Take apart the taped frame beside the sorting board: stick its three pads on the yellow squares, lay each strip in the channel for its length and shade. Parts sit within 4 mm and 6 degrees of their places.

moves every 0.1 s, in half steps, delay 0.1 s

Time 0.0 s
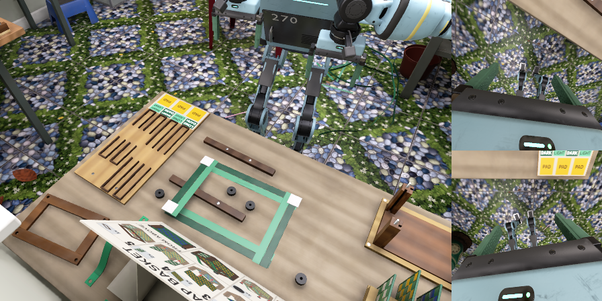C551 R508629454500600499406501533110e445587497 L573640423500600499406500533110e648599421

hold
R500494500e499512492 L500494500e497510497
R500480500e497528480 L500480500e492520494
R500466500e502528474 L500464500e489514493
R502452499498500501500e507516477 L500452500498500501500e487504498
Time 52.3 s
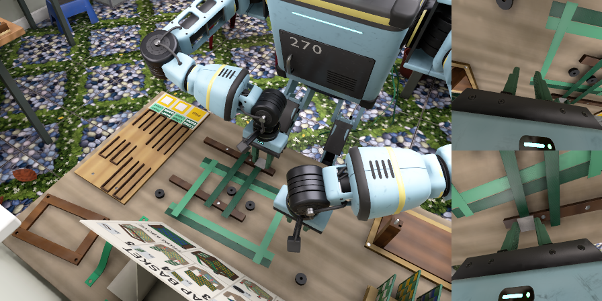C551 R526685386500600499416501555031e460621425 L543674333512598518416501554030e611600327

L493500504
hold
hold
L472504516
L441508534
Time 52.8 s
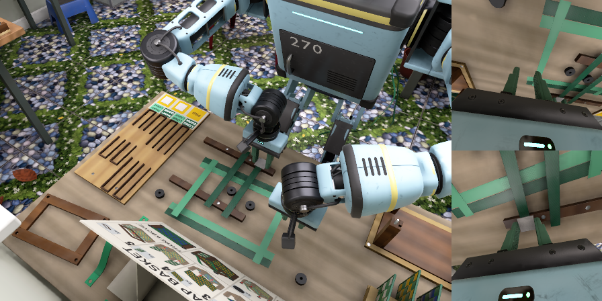C551 R526685386500600499416501555031e460621425 L541674334512598518416500554030e608599327

L411512550
L395512556e397516540
L387514561e387516554
L393516560e394518561
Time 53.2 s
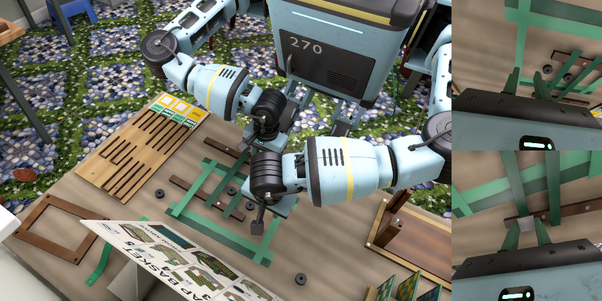C551 R526685386500600499416501555031e460621425 L524676343512598518416500554030e591603333

L421526544
L452534526
L479524509
hold
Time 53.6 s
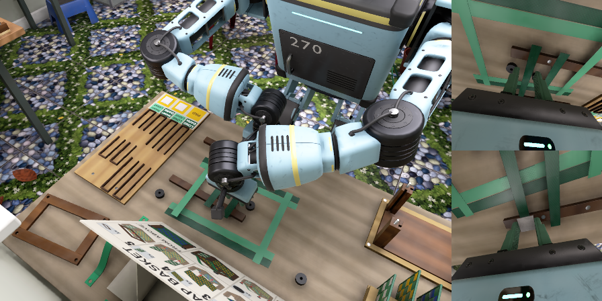C551 R526685386500600499416501555031e460621425 L507681352512598518416501554030e574608344

hold
hold
L500510500
L500520500
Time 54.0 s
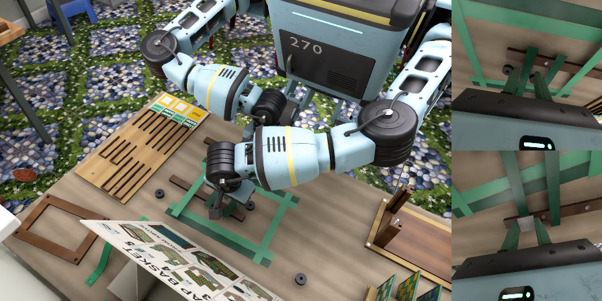C551 R526685386500600499416501555031e460621425 L506682353512598518416500554030e573608345

L500524500
L500520500
hold
L500504500
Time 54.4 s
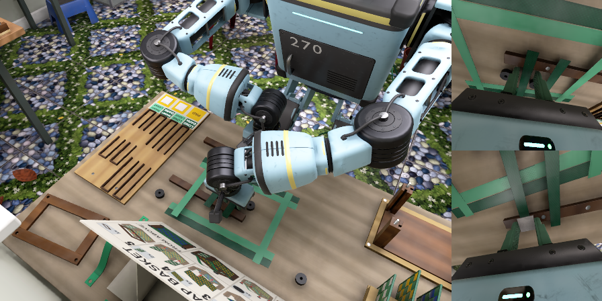C551 R526685386500600499416501555031e460621425 L506687353512598518416500554030e573611346

L502500499500500500484
hold
L500500500
hold
